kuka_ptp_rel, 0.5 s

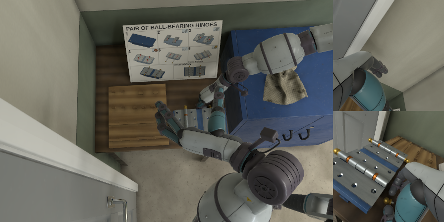R joints 45 75 -67 103 94 -28 -16, 535 -388 2, -11 18 -98, 85 53 0, 14, tips 24 34 133, 26 82 135, 9 54 93. L joints 80 0 -32 121 20 -111 116, 616 -146 707, 43 -82 -37, -85 -51 14, 119, tips 21 14 152, 30 -130 154, 6 -130 154. Torso joints 551. Base. Camera 602 88 1385, 8 -27 -96, -96 -29 0

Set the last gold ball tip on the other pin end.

R: PTP_REL {A1 -0.28, A2 -0.25, A3 0.12, A4 -0.32, A5 0.06, A6 0.11, A7 -0.28}
R: GRIP(13.7)
L: PTP_REL {A1 0.03, A2 -0.02, A3 -0.03, A4 -0.13, A5 -0.02, A6 0.09, A7 -0.03}
